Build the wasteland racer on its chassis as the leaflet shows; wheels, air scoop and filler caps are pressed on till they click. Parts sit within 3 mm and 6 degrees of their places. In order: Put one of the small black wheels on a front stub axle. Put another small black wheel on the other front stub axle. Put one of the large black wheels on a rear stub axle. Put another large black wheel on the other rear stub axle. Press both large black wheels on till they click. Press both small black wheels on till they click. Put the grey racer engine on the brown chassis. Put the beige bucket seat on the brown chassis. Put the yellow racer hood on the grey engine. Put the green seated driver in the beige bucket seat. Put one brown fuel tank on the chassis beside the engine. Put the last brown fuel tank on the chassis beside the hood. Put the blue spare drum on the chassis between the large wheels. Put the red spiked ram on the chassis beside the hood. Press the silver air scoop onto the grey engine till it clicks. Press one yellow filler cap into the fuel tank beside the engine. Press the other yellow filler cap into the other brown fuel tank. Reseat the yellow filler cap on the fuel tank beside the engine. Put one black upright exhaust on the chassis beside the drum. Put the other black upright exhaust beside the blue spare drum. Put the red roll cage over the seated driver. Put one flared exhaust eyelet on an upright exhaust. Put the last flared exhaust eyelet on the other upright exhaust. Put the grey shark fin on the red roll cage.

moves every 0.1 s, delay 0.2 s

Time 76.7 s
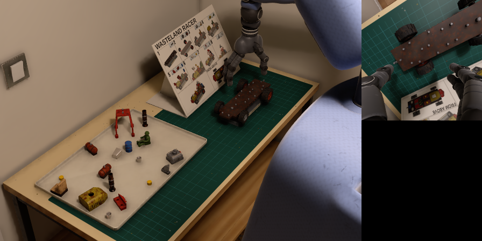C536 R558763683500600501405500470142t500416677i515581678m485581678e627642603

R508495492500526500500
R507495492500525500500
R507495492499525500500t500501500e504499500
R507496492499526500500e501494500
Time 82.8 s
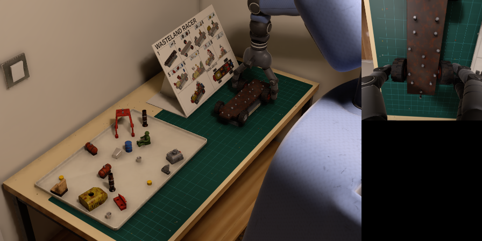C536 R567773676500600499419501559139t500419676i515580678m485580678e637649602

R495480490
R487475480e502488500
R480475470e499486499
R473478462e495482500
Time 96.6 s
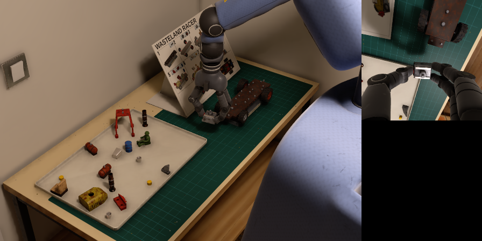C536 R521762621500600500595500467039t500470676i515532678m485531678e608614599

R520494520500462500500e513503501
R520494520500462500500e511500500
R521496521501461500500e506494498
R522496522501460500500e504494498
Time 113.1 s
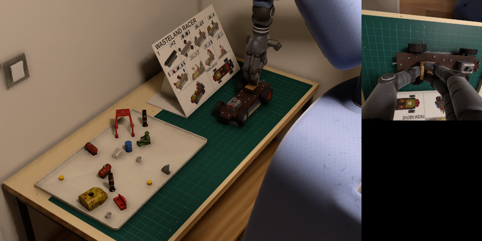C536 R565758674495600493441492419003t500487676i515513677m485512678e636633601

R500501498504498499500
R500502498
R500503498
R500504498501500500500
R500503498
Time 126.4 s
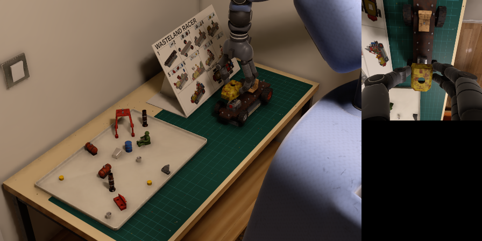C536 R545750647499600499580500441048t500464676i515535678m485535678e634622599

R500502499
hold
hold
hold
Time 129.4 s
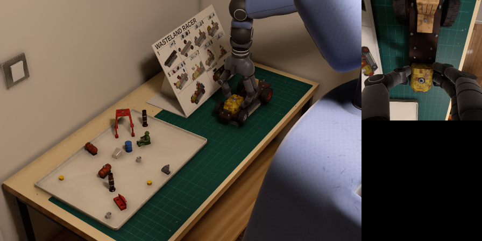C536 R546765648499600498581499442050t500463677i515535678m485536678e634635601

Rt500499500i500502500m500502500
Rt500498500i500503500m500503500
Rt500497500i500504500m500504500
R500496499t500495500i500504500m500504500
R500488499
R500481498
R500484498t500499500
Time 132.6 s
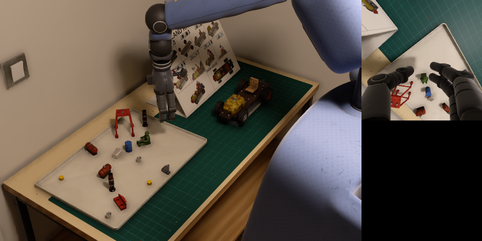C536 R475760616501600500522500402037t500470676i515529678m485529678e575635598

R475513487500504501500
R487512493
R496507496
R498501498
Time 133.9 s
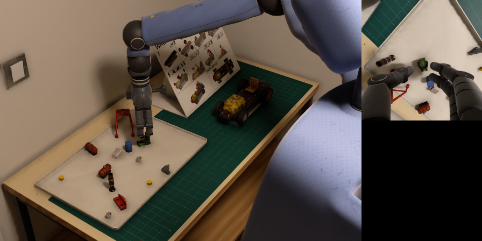C536 R462769611500600501515501401037t500470676i515529678m485529678e563643595

R500513499
R500509499
hold
hold
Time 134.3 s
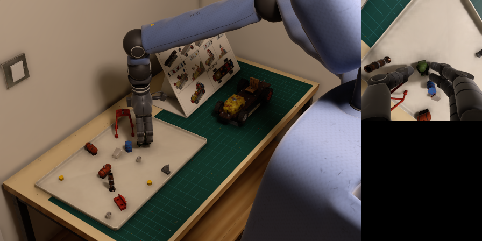C536 R462777611500600501515501401037t500470676i515529678m485529678e561648595

R500498499
hold
Rt500504500i500496500m500496500
R500499498t500511500i500488500m500488500
Rt500511500
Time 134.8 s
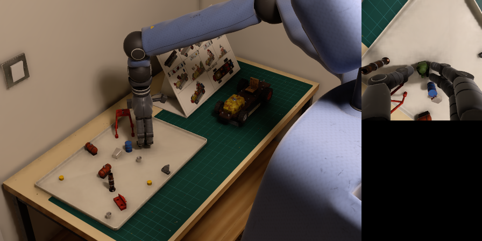C536 R462778611500600501515501401037t500470676i515529678m485529678e561648595

R500499499t500502500i500498500m500498500
Rt500504498i500497498m500499498
Rt500509496i500493496m500496497
Rt500510496i500492497m500494497
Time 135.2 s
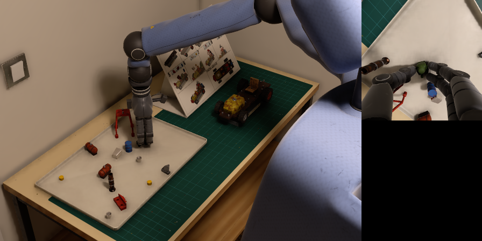C536 R462778611500600501515501401025t500475677i515524679m485521679e561648595

Rt500511496i500490497m500492498
hold
hold
R501497499
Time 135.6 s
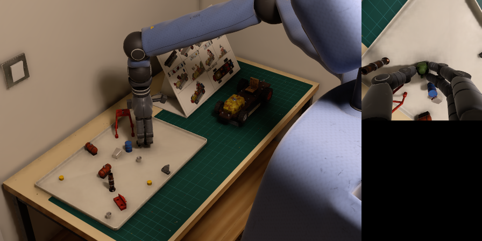C536 R462778611500600501515501401023t500477676i515524678m485521677e561648595

R503493500
R506488502500499500500e505493502
R516484508500497500500t500508497i500491497m500495498e512488504
R528482515500495500500t500506498i500493498m500496499
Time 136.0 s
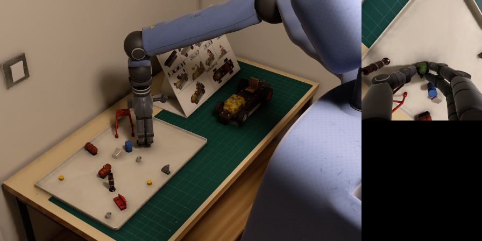C536 R463777611500600501515501401023t500477676i515523678m485521678e562648595

R538481522500494500500m500497499
R543482525500493500500i500492498m500499500
R545482527500492500500
R545482527500492499500t500507498e538487507
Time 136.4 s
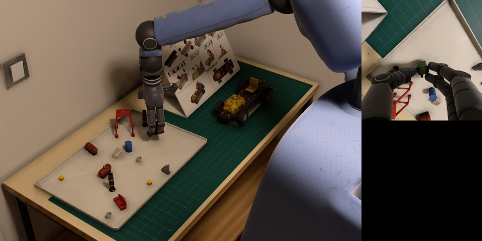C536 R474771617500600501522501402022t500477676i515524678m485519677e573641598

R546483527499493499500t500508497i500490497m500498499e535487505
R545483527500493499500t500509497i500489497m500497499e535488504
R546484527500493499500t500510497e535490503
R546485527500493499500i500488496m500497499e534491502
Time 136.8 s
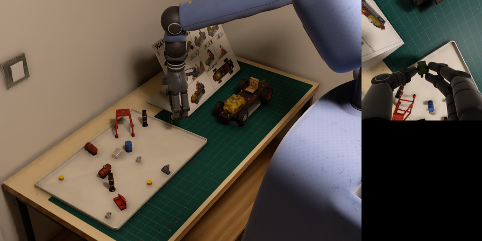C536 R496763631500600501534501406022t500477676i515524678m485519677e595634602

R547486528500493500500e534492501
R547486528500492500500
R546487527500493499500
R546487527500493499500
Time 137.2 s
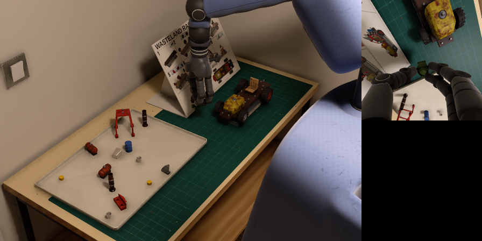C536 R513758641500600501542501409021t500478676i515524678m485518677e607630602

R546487528500493499500
R547488528500493500500e526496498
R547490527500494500500e525495497
R546490528501494499500
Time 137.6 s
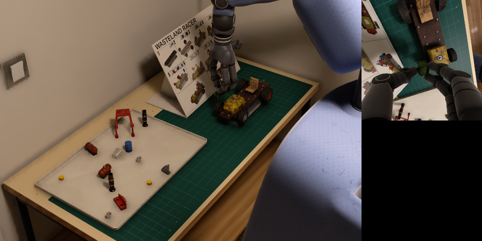C536 R533753653500600500552500415020t500478676i515524678m485517676e622627601

R543492525501495499500t500510497i500487496
R537495522500496499500
R526501515500497500500
R514505508
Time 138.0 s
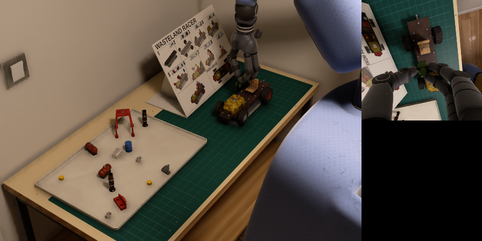C536 R555750666500600500560500420020t500478676i515524678m485517676e635625599

R506504502i500486495m500500501
R502500500
hold
hold
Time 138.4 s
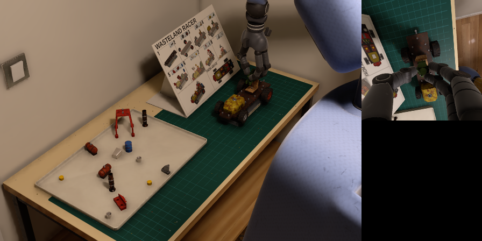C536 R561752670500600500562500421020t500478676i515524678m485517677e637626599

hold
hold
hold
R500500500492499503500
R500501502485498506500
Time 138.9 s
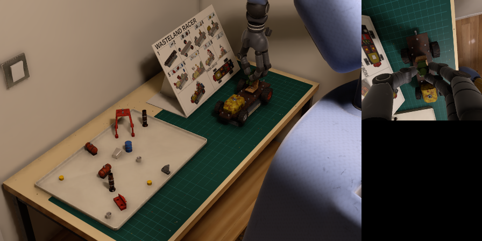C536 R561752670500600500561500421020t500478676i515524678m485517677e637626599

R500506502488499505500
R500511500
R501513498t500510496i500487496m500494497
R500512497
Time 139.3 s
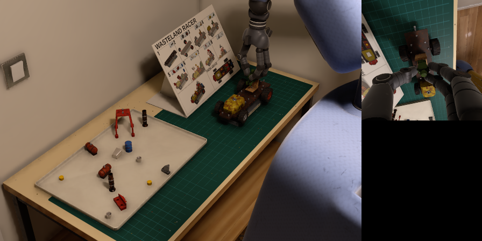C536 R561753671494599486563493423018t500479676i515523677m485517677e632630601

R500508498
R500507499
R501506500
R501505500
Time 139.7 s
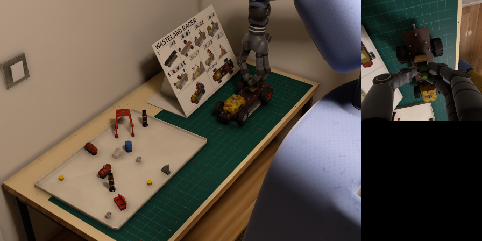C536 R561758671494599486563493423017t500480675i515522677m485517677e631633601

R502504500501500500500e497512502
R502504500e498514502
hold
hold
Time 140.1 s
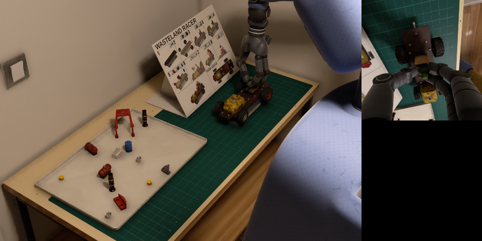C536 R560760670494599485563493423017t500480675i515523677m485517677e631635602

hold
R502499501
R502496501
R502494500
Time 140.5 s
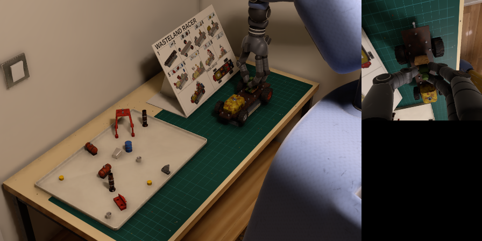C536 R560760670493599485563493423017t500481675i515522677m485518677e631636602

R501493499
R501493499t500509497i500490497m500494498
hold
hold
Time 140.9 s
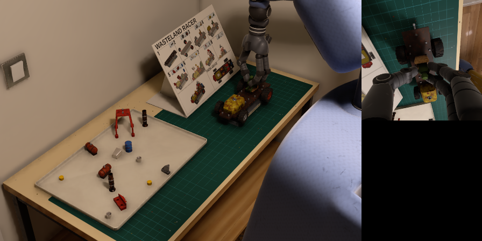C536 R561759671493599485563493423017t500480675i515522677m485518677e632635602

hold
hold
R501498499497500503500
R501498500493500505500
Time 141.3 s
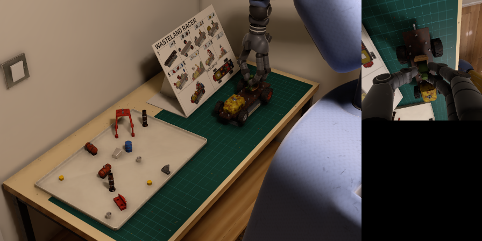C536 R561758671493599486563493423017t500480675i515522677m485517677e633635601

R502499501490499508500
R502500502488498509500i500489497m500498500
R503499502488498510500t500507498i500490498
R501499501488499510500t500508497i500488497m500499500
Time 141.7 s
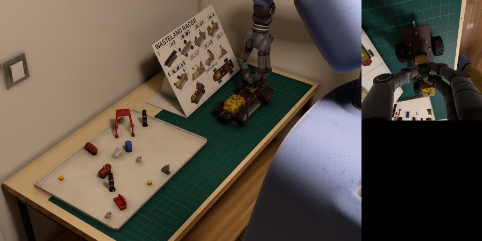C536 R561758671485596475565490424014t500481675i515523678m485513675e631637602

R502499500490500508500t500507498i500489497m500499500
R500499499492499506500t500508497i500488496e459513503
R500500499t500506498i500489497m500501500
R500501498499500501500t500502499i500492498m500504501
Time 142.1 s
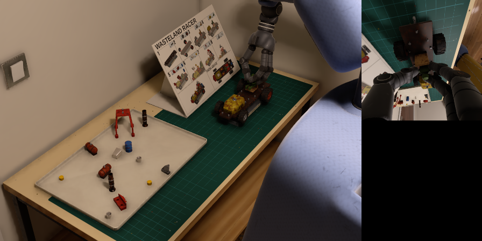C536 R562758672473587459567487427014t500481675i515523678m485512676e618643604

R501503497i500493498m500505501
R502505496t500502499
R500505497m500502501
R499504497
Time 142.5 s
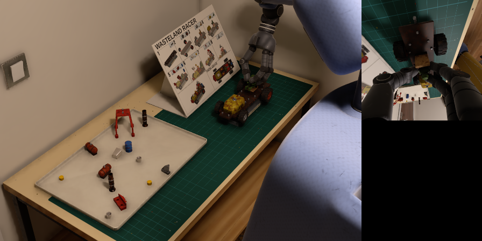C536 R562759673472586458568487428017t500480676i515523678m485515676e616644604

R499502497t500504499m500499500
Rt500505499i500492498m500498500
R501501498t500506498i500491497m500497499
Rt500507498i500490497
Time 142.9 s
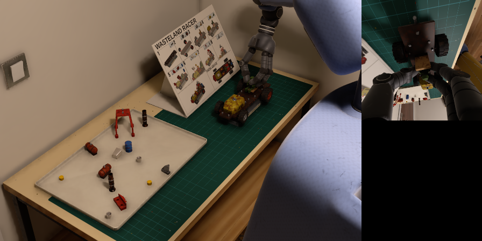C536 R562761672472586458568487428017t500480676i515523678m485516676e616645604

Rt500508497i500488496m500498499
Rt500508497m500498499
Rt500506498i500490497
R501499497t500502499i500497499m500499500
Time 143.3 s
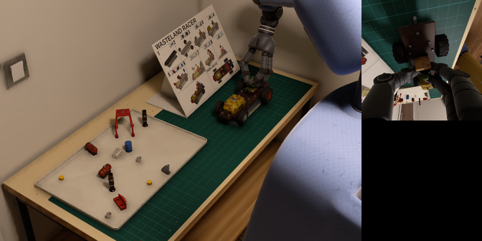C536 R562761673472586458567487427014t500482675i515523678m485514676e615646604

Rt500499500i500501500m500501500
Rt500497500i500502500m500503500
Rt500496500i500503500m500505500
R500498497t500495500i500504500m500505500
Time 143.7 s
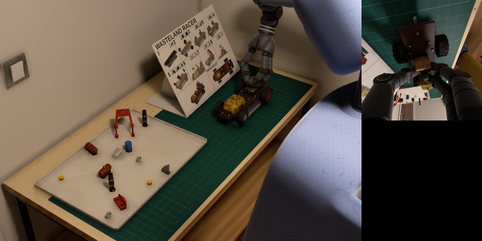C536 R562761673472586458568487427016t500480675i515525678m485514676e616645604

Rt500489501i500510500m500517502
Rt500490501i500510499m500520502
R500497496t500492501i500505499m500513502
R497490495i500499500m500505501
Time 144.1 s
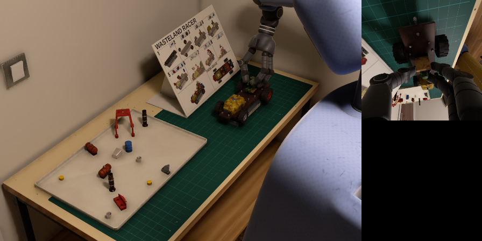C536 R562761673472586458568487428033t500472676i515531679m485524676e616645604

R492483492501499500500t500498500
R480481482503498499500i500498500
R469483472504497498500t500499500e512486499
R463487466505497497500e510489499
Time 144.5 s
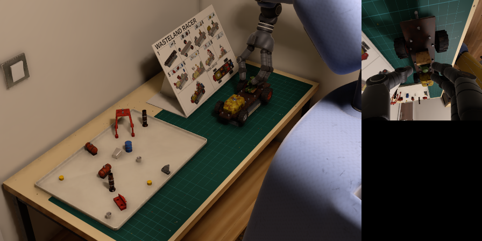C536 R559757671473587459568488428044t500467676i515533678m485533678e618643604

R458490464505497498500e504492499
R456494463505496498500
R456495463505496498500
R456495464506497498500
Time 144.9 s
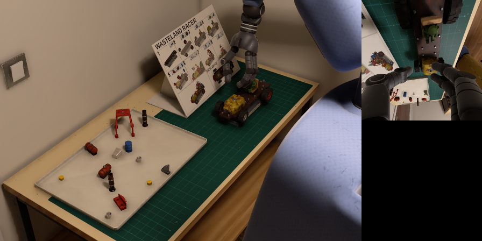C536 R543753658478591464571490431044t500466676i515532678m485533678e625636603

R457497463505497498500
R457497463505497498500
R456499463505497499500
R456500462505497499500e475500501
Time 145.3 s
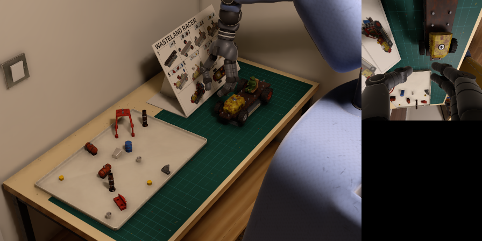C536 R524752643483594470574492434044t500466676i515532678m485533678e622635603

R457500462505496498500e469497500
R457500463505496498500e465497499
R457501463505497498500
R457501463505497498500
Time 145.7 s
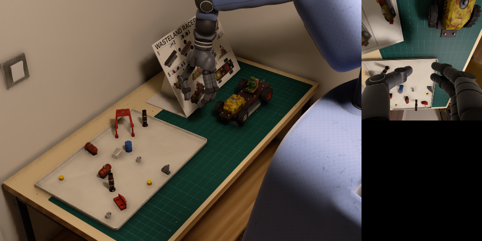C536 R505753628487596477578495437044t500466676i515532678m485533678e612633603

R457502463505497498500
R456503462505497499500
R457504463505497499500e455500493
R457504463505497498500e452501491
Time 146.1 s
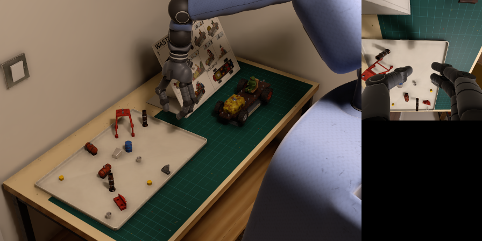C536 R486754614491598483580497440044t500466676i515532678m485533678e597633602

R457504463505497498500e451502489
R458506462505497498500
R457505463505497499500
R457506464505497499500
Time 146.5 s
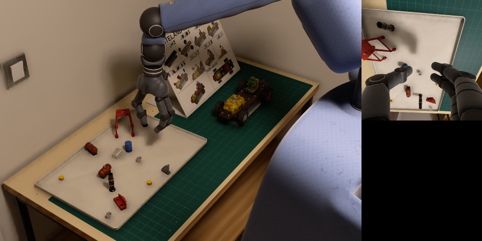C536 R468757599495599490583498444044t500466676i515532678m485533678e577632598

R458507464504497498500
R458508463504497498500
R458510463504498499500e449507475
R461512466504498499500
